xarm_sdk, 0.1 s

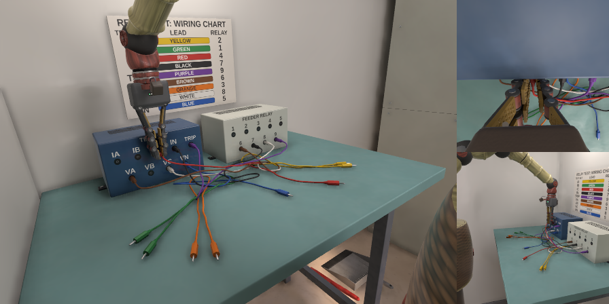R 772 103 108, -2 0 -100, -8 -100 0, 11. Base. Camera 138 338 309, 76 -56 -32, -61 -79 -7
arm.set_servo_cartesian([772.0, 103.4, 108.2, -179.9, 1.0, -4.4])
arm.set_gripper_position(68)
base.move(0.0, 0.0, 0.0)

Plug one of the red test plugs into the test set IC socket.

arm.set_servo_cartesian([770.0, 103.4, 109.8, -179.9, 1.1, -4.5])
arm.set_gripper_position(135)
base.move(-0.1, 0.0, 0.0)
